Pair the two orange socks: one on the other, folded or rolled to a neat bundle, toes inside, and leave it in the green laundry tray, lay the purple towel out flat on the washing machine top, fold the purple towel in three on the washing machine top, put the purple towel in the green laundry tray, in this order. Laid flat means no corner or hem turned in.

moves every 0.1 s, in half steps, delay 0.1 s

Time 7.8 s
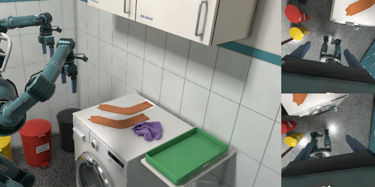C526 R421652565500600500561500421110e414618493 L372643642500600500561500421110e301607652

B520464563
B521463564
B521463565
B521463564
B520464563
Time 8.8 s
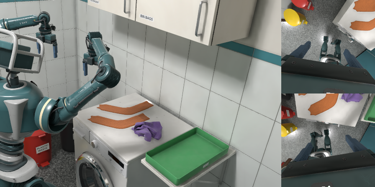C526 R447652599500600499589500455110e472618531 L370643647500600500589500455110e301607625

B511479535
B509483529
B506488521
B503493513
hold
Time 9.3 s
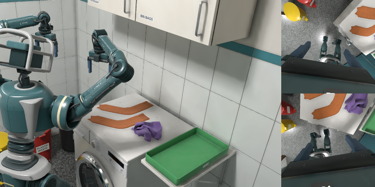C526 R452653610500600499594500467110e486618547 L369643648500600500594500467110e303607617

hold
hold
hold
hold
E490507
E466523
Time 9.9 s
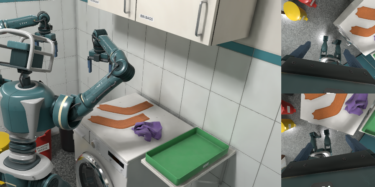C526 R452652610500600499594500467110e485618547 L369643648500600500595500467110e303607617

E439541
E424552
E432546
hold
hold
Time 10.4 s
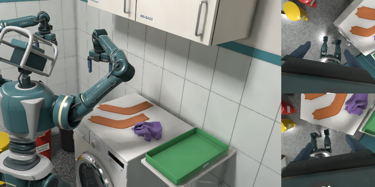C526 R452652610500600499594500467110e486618547 L369643648500600500595500467110e303607617

hold
hold
hold
hold
hold
R528530539508506494488 L536534516505500496489
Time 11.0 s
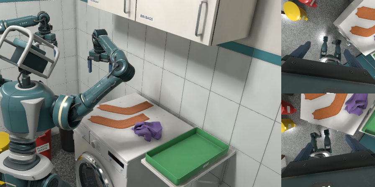C526 R452652610500600499594500467110e486618547 L369643648500600500595500467110e303607617

R556560580516514488475e509516526 L572568531511498495478
R572576599518516484500e513524538 L591586540512498496500
R572574599518516484475e516532545 L590584538511498495482
R568572597521516485500 L586582536512498493500
R569572598521516485480 L586582536514498492486e566516523
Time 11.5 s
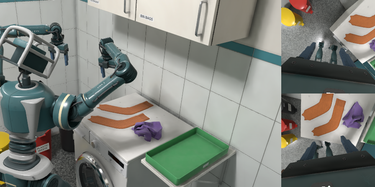C526 R468670633513598514589495454074e489624556 L390663657505599509595498469077e318610625

R572572599520516483500 L589584537514498492500e573520521
R571572597520516483484e504538554 L589584537514498492486e575526522
R569572595521516482500e504544556 L587584538514498492500e578534522
R568574594523516484486e497540557 L586584536512498493488e577538521
R564576592521514485500e494544559 L582586534511498492500e576544516
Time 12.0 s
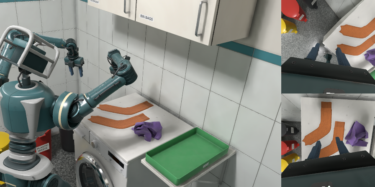C526 R487690658530591527580491440040e489633571 L413685666510597521596496471045e338618631

R561578587519514486500e494556559 L576588533511498492500
R557578578516512488500e490558557 L571588530511498495500e566562519
R551574570513510491500 L564586527509498496500e558572525
R545574566511508492500 L559586524506498495500e549582526
R543578563511506492500 L556586523506500495500e546588523
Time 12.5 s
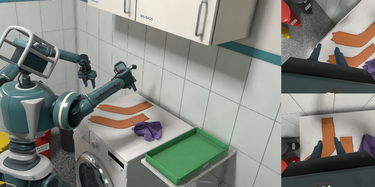C526 R501710678542584534572492431038e485647586 L431708674514595528596494472044e355635636

R542580561510506490500 L554588523508500497500e544596520
R541578559510506490500 L554590523508498497500e546600509
R538576556510506493500 L551588522506498495500e544602500
R537570550508506494500 L544578520e543590488
R523546535506504495500 L528550514503498498500e528560487
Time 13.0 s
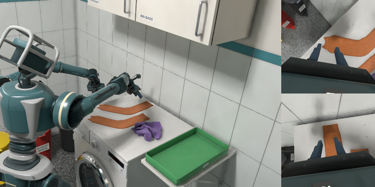C526 R511729691549579537568492427038e478662598 L443729679516593532596493473044e365656638

R509520519 L513524508e514532492
hold
R498500501
R500502500
hold
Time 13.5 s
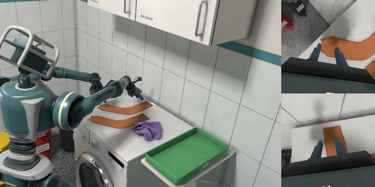C526 R513733695550577538567493426038e472670602 L446734680517593533596492473044e369665636

R500506500 L500504500
R495532496498502501500 L500532500
R491558494498500504500 L500560500
R492562496 L500562500
R499546498 L500544500e500538497
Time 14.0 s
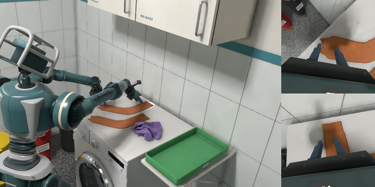C526 R512742694549579538567493426038e471675603 L446743681517593533596492473044e370671635

R500522500 L499522498
R500508500500500500487 L499516498500500500490
R503504498 L503516498500500500490
R506502495500500500490 L508516494497500500490
R508502494500500500490 L512514493497500500490
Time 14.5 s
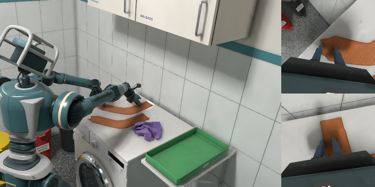C526 R512745693549578538567494426023e471677603 L446744681516592535596493474030e371673635

R510502493500500500490 L514514492497500500490
R509502491500500500493 L514514492497500500490
R509500491500500500494 L512512493497502500490
L508512494497502500492
R503502500498500501495 L505512496499500498495
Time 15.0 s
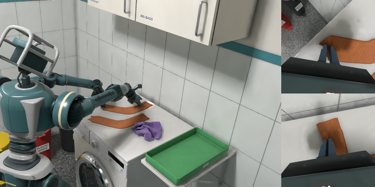C526 R514745691549578538567494426005e474675601 L449744680517592535596493473005e374675632

L500512497
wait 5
R501504502
hold
hold
R500460490497502502500 L498470487494502502500
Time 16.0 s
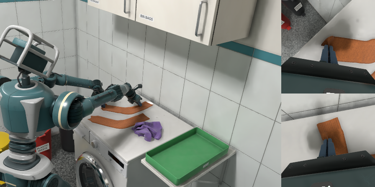C526 R514745691549579538567493426003e473676601 L449744680517592535596492473003e373675632

R498418477495502506500 L496428474490502503500
R498396460493502510500 L496400464490500503500
R499406444491502511500 L497404448488502504500
R506428424489504515500 L504428430484502505500
R511452406486504518500 L509452414480502507500
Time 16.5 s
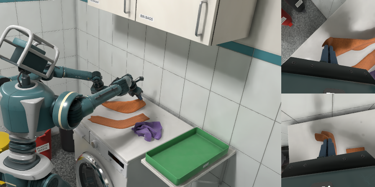C526 R513727683545583533567494426003e482660593 L449727672516595528596492472003e369662636

R515468395486504518500 L513470399480504507500
R516478389486504518500 L513478396479504505500
R516484387485504521500 L512482397479504505500
R514492393485504521500 L511492400479504505500
R506524414486504518500 L506526416482504506500
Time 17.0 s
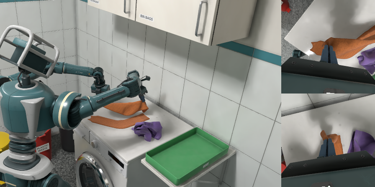C526 R517718657532592522565495424003e497652571 L451718647511599510595492471003e371656633

R498560440488502514500 L496560444484502505500
R485580476491502511500 L485578479488502504500
R475580503 L473576507494500502500
R466568518 L464566519
R463558520500500500500 L461554521
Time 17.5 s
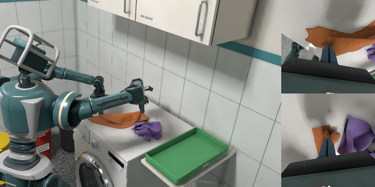C526 R514734645521597513564496423003e500659567 L448734636508600498595492470003e370665636

R459550522 L461548521e468510524
R462546523500500500511 L461544521500500500510
R474530519 L469528515
R485510513500500500520 L480510507498500501521
R491500511 L486502505
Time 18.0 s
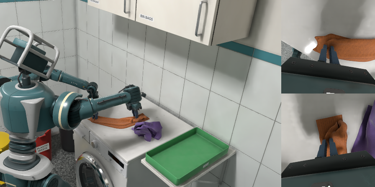C526 R505745650522597512563496423018e497662574 L439744640508600498595492470017e363667641

R493500510500500500517 L486502505500500500518
R492500513 L486500505
R491500511 L488500504
L491502501
hold
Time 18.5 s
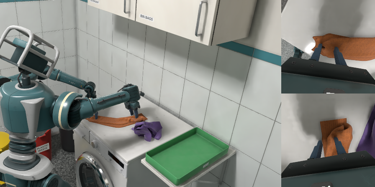C526 R503745653522597512564496423040e496662577 L436744641508600498595492470039e360666642

hold
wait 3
R500498500
hold
hold
hold
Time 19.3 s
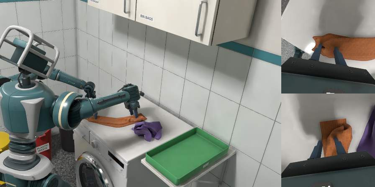C526 R503744653522597512563496423040e496662577 L435744641508600498595492470039e360666642

R499462498 L495466504
R493430498501504502503 L488434507
R480432497502522503500 L482430513
R468460494504540505500 L477452516
R458478493505552504500 L474466522
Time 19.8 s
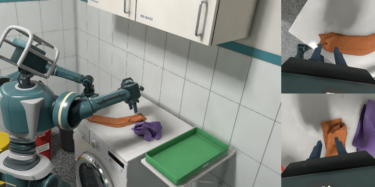C526 R499732652521597511551498414043e496657575 L432732643508600498595492470040e355659644

R454486491506556505503 L470472524
R451488491506558505500 L469472522
R453490490506558505500 L469472522
R451488491506558505500 L468474524
R451488491506558505504 L469474525
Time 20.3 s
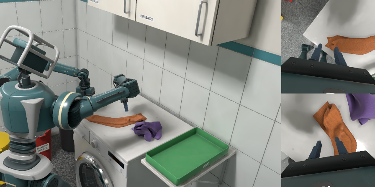C526 R488729650522597506507504400046e494655577 L425725649508600498595492470040e348656647

R451488491506558505500e486484515 L469472525
R451490491505558506500 L469472525
R452490493506560505500 L468474524
R450490492506560505504 L469474522
R450490492506558505500 L469474522e472484503
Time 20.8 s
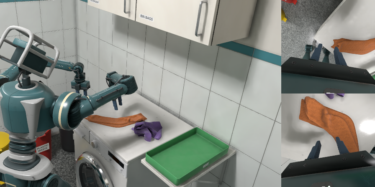C526 R475726648519598500454509412053e491651580 L416718656508600498595492470040e339652649

R451494491506558505500 L469476522e474482502
R451498491506558505500 L468478521
R450502489506558505500 L468480521
R446506490506558505500 L467482519
R440510489508558507500 L465482520498500501500
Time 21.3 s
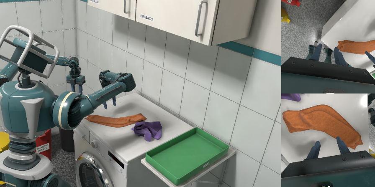C526 R462725645514599497415510448054e489650583 L408712661508600498595492470040e331649650

R439514490508558507500e485494516 L466484518
R439520490506558505500 L465486516
R440522489506558505500 L463488514
R440524489506558505500 L466488515
R443522490505556506500 L468490514
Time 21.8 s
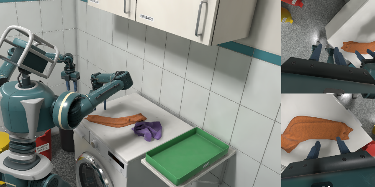C526 R446730643508600498400508499054e485649587 L399708666508600497595492470040e323647650

R449520490505552506500 L469490512
R466512495505534504500 L480494510
R483506497503516500500 L491496504
hold
hold
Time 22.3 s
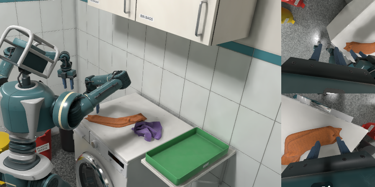C526 R437733641504600499405504530054e482650591 L393706668508600497595492470040e317647650

hold
R482532513500504500500
R465560523500506500500
R469568518498504501500e467534539
R485552511
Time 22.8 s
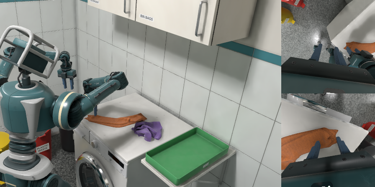C526 R432741644504600498406505533054e479653595 L393706668508600497595492470040e317647650

R497530502
R500510500503502500483
R505506496
R509506496500500500469
R512506493
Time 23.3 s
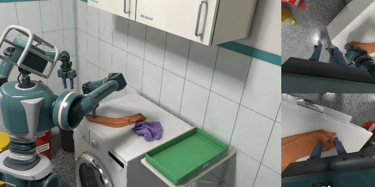C526 R432746644504600499406504534036e476656598 L393706668508600498595492470040e317647650

R514506495500500503490
R514506495500500503490
R515506494498500501490
R511506495500500500490
R505506496500500500494
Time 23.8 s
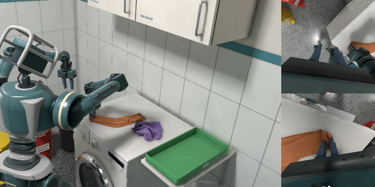C526 R435746643504600499406504534012e479656596 L393706668508600498595492470040e317647650

R502506496500500500494
R500506497
hold
hold
R526474498498492501490
R550442501498482504500
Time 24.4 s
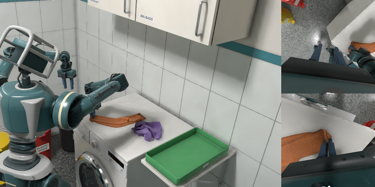C526 R435746643504600499406504533004e480655594 L393706668508600498595492470040e317647650

R567432503499476506500
R571442503498472507500
R580452504498468507500
R585460505499464508500
R588468505500464507500
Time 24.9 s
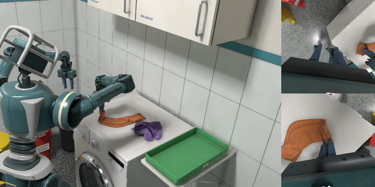C526 R454730644499600498400499509004e491653581 L393706668508600497595492470040e317647650

R587476504499464506500
R588490505498462507500e515506477
R588504505499462508500
R590514504500462507500
R587522504499462506500
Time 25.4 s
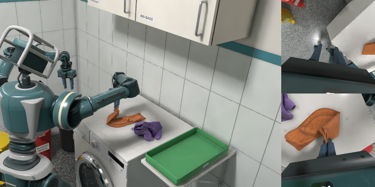C526 R475727645492600496402492480004e495655576 L393706668508600497595492470040e317647650

R580530504499464506500
R568534505499468506500
R557538503501476504500
R547540503500484503500
R540544503501488502500
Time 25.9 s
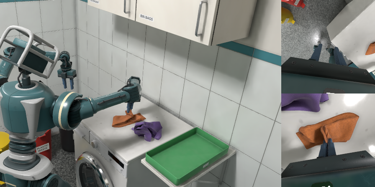C526 R496736646488599493414486451004e495664578 L393706668508600498595492470040e317647650

R532542504501490502510
R522526504500494500509
R511504505500498500518
R505494504
R505494504
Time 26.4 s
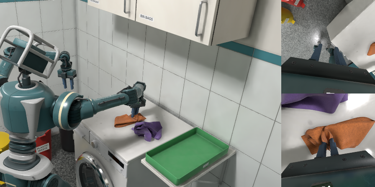C526 R502742647487599492417485446017e494668580 L393706668508600498595492470040e317647650

hold
hold
hold
hold
R508470504
R518444511500500497517
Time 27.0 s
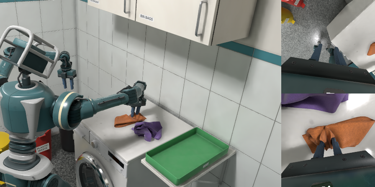C526 R503742647487599492417485446025e494668581 L393706668508600497595492470040e317647650

R543452528504500492500
R561480540508500487500
R549498533507500490500
R525500517
R508500504502500496500
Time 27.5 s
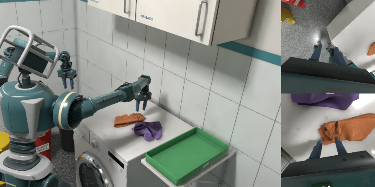C526 R513733654494600496416492446042e489667587 L393706668508600497595492470040e317647650

L500500500
hold
R501500502
hold
hold
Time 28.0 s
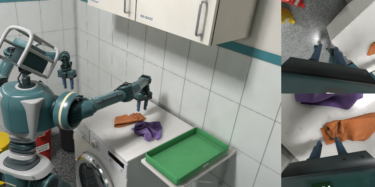C526 R515733655495600497416494446042e488667588 L393706668508600497595492470040e317647650

R506534491500500500503
R513566483
R513570483
R507550492
R502526499
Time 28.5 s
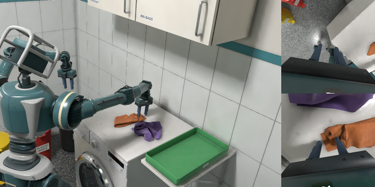C526 R516743652495600497416494446045e489672587 L394706668508600497595492470040e317647650

R498510501500498500485
R496510498
R495508496500500500475
R495508494
R495510494500500497490
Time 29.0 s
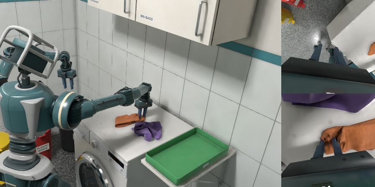C526 R515746652494600497416493446022e489673587 L393706668508600498595492470040e317647650

R495510494500500497492
R495510494500500500494
hold
hold
hold
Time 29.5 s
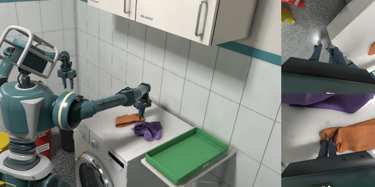C526 R514745651495600498416494446006e491672584 L393706668508600498595492470040e317647650

R500510497
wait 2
R486474491502500493500e520464473 Le500500500
R471440481505500486500
R460424475512500479500
R451430474517500475500
R443442470520500470500
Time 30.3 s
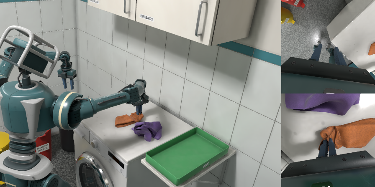C526 R508734647506600504416507446006e499659570 L393706668508600497595492470040e317647650

R435454466522500466500
R430472462525500462500
R427492461523500461500e508498474
R431514463523500461500e505514496
R440528469524502465500
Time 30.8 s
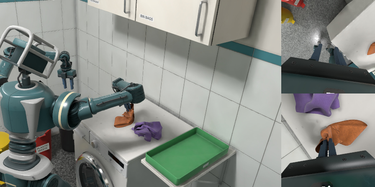C526 R492725638535591522424541450006e501654560 L393706668508600497595492470040e317647650

R452536478518500477500
R465542483509500486500
R476548488506500491500
R480550490504500492505
R486532491
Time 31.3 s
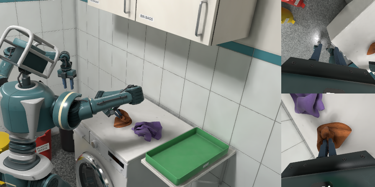C526 R480736632553577535435563458006e500660568 L393706668508600497595492470040e317647650

R491508494502500499514
R495494496
R495494496
hold
hold
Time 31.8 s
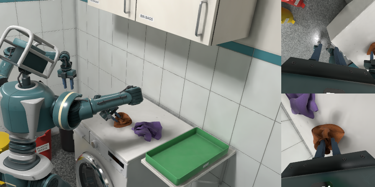C526 R478738631554576535436564459021e499661569 L393706668508600497595492470040e317647650

hold
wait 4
R477496485
R454492471498500501515e492494516
R453478470495504511500e493480508
R468464476488510521535e502476486
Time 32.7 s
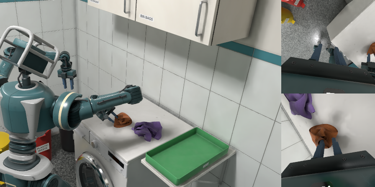C526 R471736626552578534434562458035e498659571 L393706668508600497595492470040e317647650

R489454491485516533500e513474461
R504454502481518541534
R515462511482518540500
R517478513483516537532
R522490516484516536500
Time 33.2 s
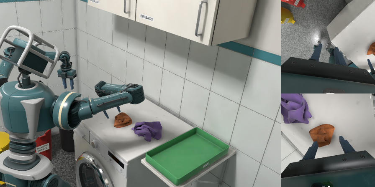C526 R471726627527595514412530463080e501655561 L393706668508600497595492470040e317647650

R527494517485516533530
R527496517486514532500
R525496517487512529500
R517496510491508519500
R508498504496504508500
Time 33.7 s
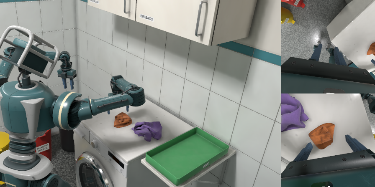C526 R478725631502600501404502472110e502657560 L393706668508600498595492470040e317647650

R501500502
hold
R500500500500500500500
hold
R504506502
R522532516
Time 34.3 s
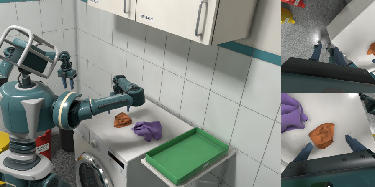C526 R478725631500600500404500473110e502658561 L393706668508600497595492470040e317647650

R540562528
R532574524
R514570509
R498562501
R494552499e497512510
